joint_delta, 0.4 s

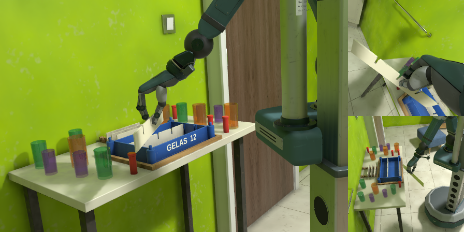R joints -74 9 131 -5 4, 176 472 182, 0 14 -99, 32 94 13, 0, tips 16 39 125, 20 53 125, 4 54 125. Torso joints 612. Base. Camera -817 515 411, 97 -10 -22, -12 -99 -8

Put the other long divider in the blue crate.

R499499500500501501t504518493i500487495m500497499 B500500463
